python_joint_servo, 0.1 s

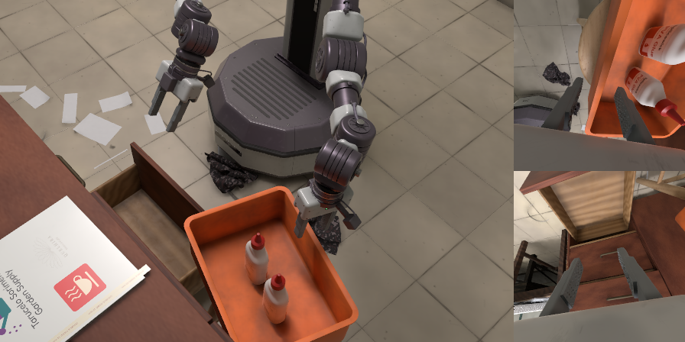R joints 43 -13 -56 69 -6 -85 62, 608 145 602, 56 0 -83, 0 100 0, 60. L joints 44 31 40 46 -31 -95 -127, 545 591 578, 12 -4 -99, 94 -33 13, 54. Torso joints 487. Camera 1093 950 1636, -43 -42 -80, -73 68 4
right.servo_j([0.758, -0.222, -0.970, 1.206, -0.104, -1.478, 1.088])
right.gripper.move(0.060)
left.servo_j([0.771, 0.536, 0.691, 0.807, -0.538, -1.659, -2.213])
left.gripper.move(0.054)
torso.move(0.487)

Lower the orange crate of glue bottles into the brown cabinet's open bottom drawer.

left.servo_j([0.781, 0.566, 0.610, 0.655, -0.485, -1.518, -2.227])
left.gripper.move(0.044)
